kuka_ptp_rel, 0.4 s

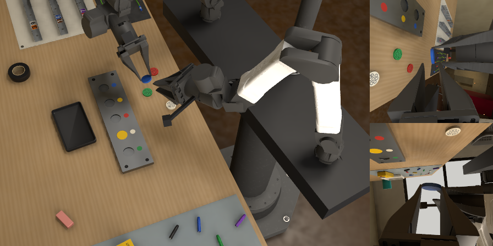R joints 6 18 109 46 30 -69, 385 -138 116, -3 87 -49, -98 7 19, 29. L joints 46 17 137 -41 65 -96, 375 -74 126, 27 -90 -36, 18 -32 93, 22. Camera 771 685 1231, -30 -47 -83, -86 50 3

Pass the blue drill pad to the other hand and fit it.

R: PTP_REL {A1 -0.01, A2 0.41, A3 -0.46, A4 0.19, A5 -0.04, A6 -0.11}
R: GRIP(27.4)
L: PTP_REL {A1 0.35, A2 0.70, A3 -0.64, A4 -0.14, A5 0.19, A6 0.08}
